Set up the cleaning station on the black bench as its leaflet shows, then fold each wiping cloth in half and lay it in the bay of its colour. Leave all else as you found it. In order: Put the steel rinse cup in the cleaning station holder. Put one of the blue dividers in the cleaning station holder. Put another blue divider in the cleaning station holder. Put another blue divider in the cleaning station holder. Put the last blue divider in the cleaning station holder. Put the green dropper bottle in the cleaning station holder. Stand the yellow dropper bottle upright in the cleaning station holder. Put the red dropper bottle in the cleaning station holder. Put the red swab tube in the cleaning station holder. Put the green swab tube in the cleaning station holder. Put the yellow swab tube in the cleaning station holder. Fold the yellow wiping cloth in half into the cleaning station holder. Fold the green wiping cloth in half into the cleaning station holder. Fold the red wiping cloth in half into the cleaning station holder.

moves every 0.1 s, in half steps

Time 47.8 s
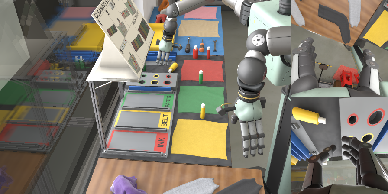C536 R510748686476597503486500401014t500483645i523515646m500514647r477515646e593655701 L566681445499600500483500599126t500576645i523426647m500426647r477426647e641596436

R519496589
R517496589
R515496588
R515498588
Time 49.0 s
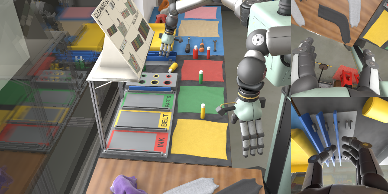C536 R515761731477597503486500401014t500483645i523515646m500514647r477515646e593657701 L566681445499600500483500599126t500576645i523426647m500426647r477426647e641596436

hold
hold
hold
hold
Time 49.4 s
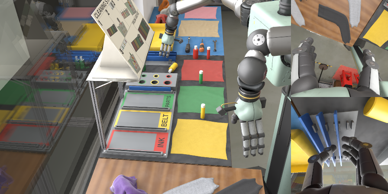C536 R515761731476597504486500401014t500483645i523515646m500514647r477515646e593658701 L567681445499600500483500599126t500576645i523426647m500426647r477426647e641596436

hold
R501498496
R502498494
hold
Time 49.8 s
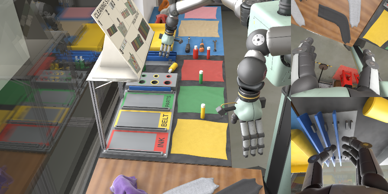C536 R515762731476597504486500401014t500483645i523515646m500514647r477515646e593658701 L566681445499600500483500599126t500576645i523426647m500426647r477426647e641596436

hold
hold
R502500499
R502504501
R502508501
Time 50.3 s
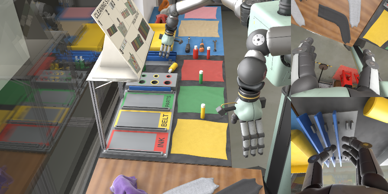C536 R515763731476597504486500401014t500483645i523515646m500514647r477515646e593658701 L567681445499600500483500599126t500576645i523426647m500426647r477426647e641596436

R502510499
R502508499
R502508499
R504508499
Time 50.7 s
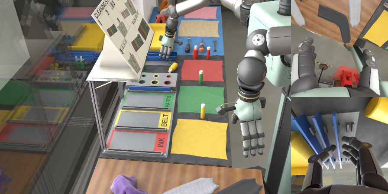C536 R515765731476597504486500401014t500483645i523515646m500514647r477515646e592658701 L566681445499600500483500599126t500576645i523426647m500426647r477426647e641596436

R502508499
R500508500
hold
hold
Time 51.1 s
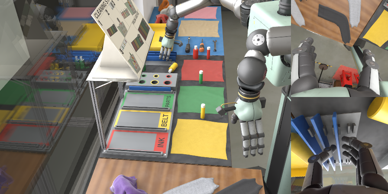C536 R515767731476597504486500401014t500483645i523515646m500514647r477515646e591659700 L566681445499600500483500599126t500576645i523426647m500426647r477426647e641596436

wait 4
R504496499
hold
hold
Rm500499499
Rt500505499i500497500m500495499r500497500
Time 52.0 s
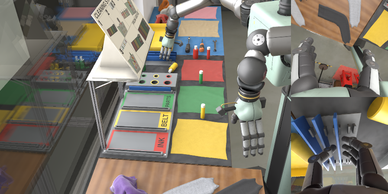C536 R515767731476597504486500401014t500483645i523515646m500514647r477515646e591658700 L567681445499600500483500599126t500576645i523426647m500426647r477426647e641596436

Rt500506500i500495500m500495500r500496500
Rr500496500
Rt500505500i500495500m500495500r500495500
Rt500505500i500495500m500495500r500495500
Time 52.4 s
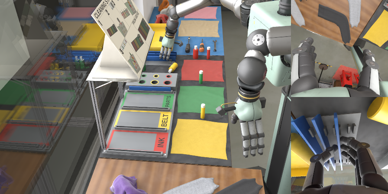C536 R515767731476597504486500401004t500488645i523510647m500509647r477510646e591658700 L566681445499600500483500599126t500576645i523426647m500426647r477426647e641596436

Rt500500499i500495500m500499500r500495500
Rt500503499i500499500m500498499r500499500
Rt500513494i500495498m500493497r500495498
Rt500523488i500491495m500489495r500491495
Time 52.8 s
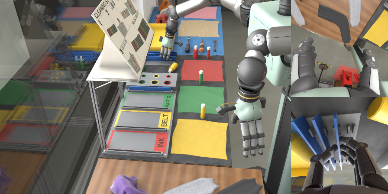C536 R515767731476597504486500401002t500488645i523508647m500508647r477508647e591658700 L566681445499600500483500599126t500576645i523426647m500426647r477426647e641596436

Rt500528484i500487493m500485493r500487493
Rt500526485
Ri500487494r500486494
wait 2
R501490498
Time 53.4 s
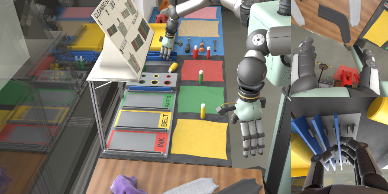C536 R515767731476597504486500401000t500490645i523507646m500508647r477508646e591658700 L566681445499600500483500599126t500576645i523426647m500426647r477426647e641596436

R502482499
R502472499498500499500
R502468499
R502464499
